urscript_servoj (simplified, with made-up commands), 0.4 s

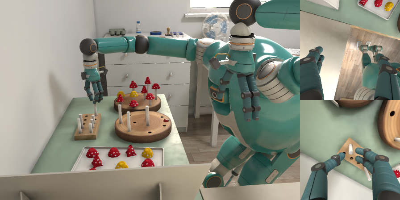R joints 113 59 -70 68 93 -95 -85, 639 -240 105, 0 0 -100, -49 87 0, 24, tips 0 -21 145, 12 21 146, -12 20 146. L joints 75 134 -16 130 -42 92 -51, 296 325 263, 0 0 -100, 0 -100 0, 126, tips 0 75 145, 12 -74 147, -12 -74 147. Torso joints 347. Base. Camera 677 874 528, -24 -90 -37, -96 27 -1
right: servoj([1.9749, 1.0276, -1.2238, 1.1883, 1.6210, -1.6594, -1.4754])
right: rq_move(206)
right: set_thumb([0.000, -0.021, 0.145])
right: set_index([0.012, 0.021, 0.146])
right: set_middle([-0.012, 0.020, 0.146])
left: servoj([1.3045, 2.3367, -0.2765, 2.2740, -0.7361, 1.6061, -0.8829])
left: rq_move(0)
left: set_thumb([0.000, 0.075, 0.145])
left: set_index([0.012, -0.074, 0.147])
left: set_middle([-0.012, -0.074, 0.147])
set_torso([0.347])
set_base([0.000, 0.000, 0.0000])

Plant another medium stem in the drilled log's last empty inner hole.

right: servoj([1.9541, 1.0282, -1.2619, 1.2036, 1.6265, -1.6054, -1.4689])
right: rq_move(230)
right: set_thumb([0.000, -0.015, 0.145])
right: set_index([0.012, 0.014, 0.146])
right: set_middle([-0.012, 0.014, 0.146])
set_base([0.000, 0.000, 0.0001])
